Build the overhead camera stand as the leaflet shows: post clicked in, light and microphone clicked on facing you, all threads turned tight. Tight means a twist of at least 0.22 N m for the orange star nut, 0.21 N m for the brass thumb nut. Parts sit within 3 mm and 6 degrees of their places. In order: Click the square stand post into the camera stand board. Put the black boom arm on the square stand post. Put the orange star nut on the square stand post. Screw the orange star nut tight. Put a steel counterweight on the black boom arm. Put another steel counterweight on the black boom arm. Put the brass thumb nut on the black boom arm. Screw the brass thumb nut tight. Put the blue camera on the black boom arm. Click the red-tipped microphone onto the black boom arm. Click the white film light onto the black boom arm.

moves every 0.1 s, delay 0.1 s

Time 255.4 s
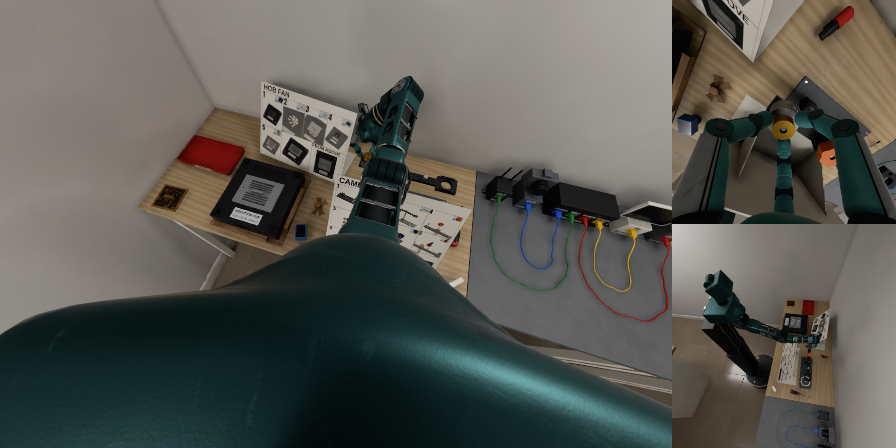C566 R529650382501600500599499489031t500476653i521512653m480512653e526594316

hold
R500501499
hold
Rt500505500i496498500m504497500
Rt500506500i495497500m505497500
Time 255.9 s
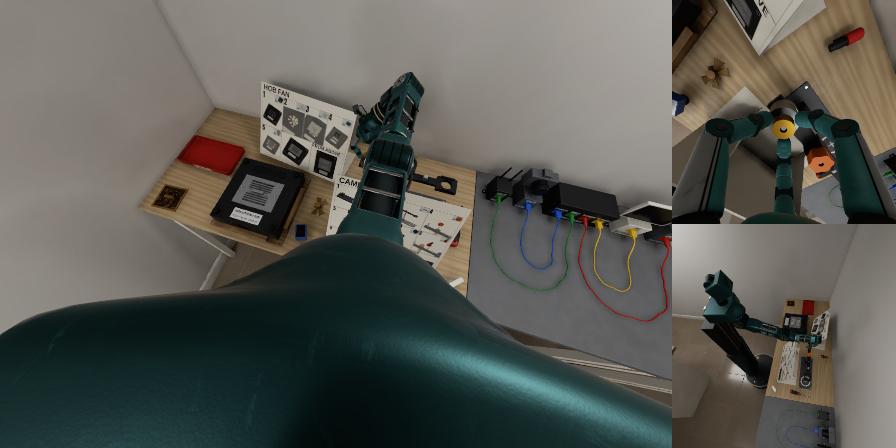C566 R529650382500600500600500505031t500476653i521512653m480512653e527587320

R500500500500502500500t500506500
R500500500500505500500t500501500i495497500m501500500
R500500500500513500500t500505498i495497497m506496497
R500501500500528499500t500509496i490494494m511493494
